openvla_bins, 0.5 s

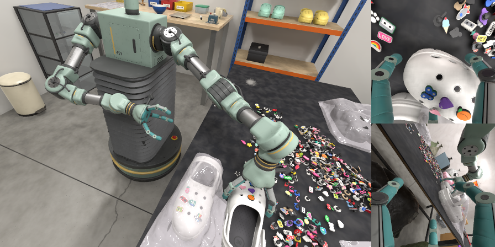R -86 -3 792, 92 37 -11, -18 15 -97, 121, tips 0 -74 147, 50 29 147, -63 37 147. L 205 231 597, -10 80 59, 61 52 -60, 138, tips 0 77 146, 66 -38 147, -67 -39 147. Camera 583, 7 -76 -64

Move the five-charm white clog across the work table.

128 128 128 128 128 128 217 128 128 128 128 128 128 128 128 128 128 123 125 128 128 128 247 128 128 128 128 128 128 128 128 128
